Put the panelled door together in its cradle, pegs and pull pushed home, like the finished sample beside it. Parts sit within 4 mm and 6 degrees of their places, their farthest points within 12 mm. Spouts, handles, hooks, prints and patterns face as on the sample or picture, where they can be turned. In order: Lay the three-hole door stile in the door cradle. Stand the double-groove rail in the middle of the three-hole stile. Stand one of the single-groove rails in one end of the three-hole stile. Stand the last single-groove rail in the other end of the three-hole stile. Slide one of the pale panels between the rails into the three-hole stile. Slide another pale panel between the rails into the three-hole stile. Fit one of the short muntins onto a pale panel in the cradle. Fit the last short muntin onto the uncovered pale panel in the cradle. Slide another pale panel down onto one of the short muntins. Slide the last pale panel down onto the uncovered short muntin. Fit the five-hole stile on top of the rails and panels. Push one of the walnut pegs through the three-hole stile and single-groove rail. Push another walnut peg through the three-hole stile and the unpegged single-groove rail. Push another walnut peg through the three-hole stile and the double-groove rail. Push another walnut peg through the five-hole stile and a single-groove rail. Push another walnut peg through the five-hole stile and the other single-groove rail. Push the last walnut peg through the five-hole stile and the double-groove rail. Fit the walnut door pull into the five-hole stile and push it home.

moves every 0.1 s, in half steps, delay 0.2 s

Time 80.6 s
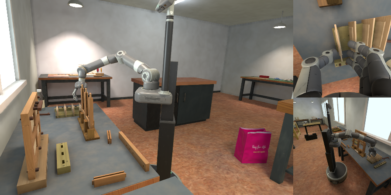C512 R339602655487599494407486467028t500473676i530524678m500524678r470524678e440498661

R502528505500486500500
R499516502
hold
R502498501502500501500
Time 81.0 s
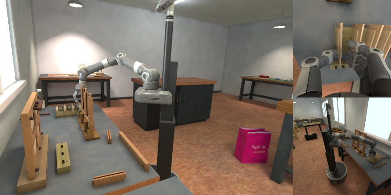C512 R339608656488599492413485453028t500473676i530524678m500524678r470524678e440503663

hold
R500500500500500500500
R500502500
R498518499
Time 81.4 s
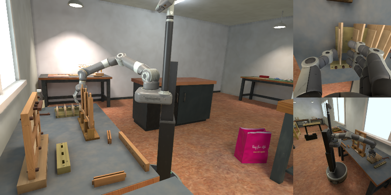C512 R339608656487599493413485453028t500473676i530524678m500524678r470524678e440503663

R498534499
R499542502
R500542500t500503500i500496500m500496500r500496500
R500538500t500504500i500495500m500495500r500495500
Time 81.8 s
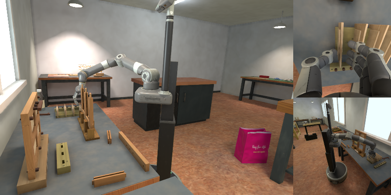C512 R339613656487599493413485453028t500473676i530524678m500524678r470524678e439505663

R501534498i500495500m500495500r500495500
R500518500t500504500i500495500m500495500r500495500
R500504500t500504500i500495500m500495500r500495500
Rt500504500i500495500m500495500r500495500
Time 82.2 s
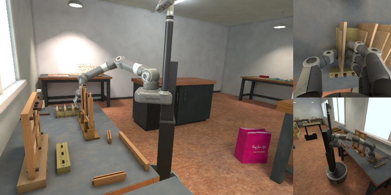C512 R339621656487599493413486453020t500477675i530519678m500520678r470520678e437510663

Rt500504501i500495500m500495500r500495500
Rt500499500i500494500m500494500r500495500
Rt500503499i500498499m500498499r500498499
Rt500511495i500495497m500495497r500495497
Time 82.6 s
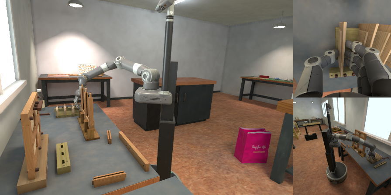C512 R339621656487599493413485453012t500480676i530515679m500515679r470515678e437511663

Rt500520491i500492496m500493496r500493496
Rt500522490i500491496m500491496r500491496
R500498500t500520491
R500486500i500490496
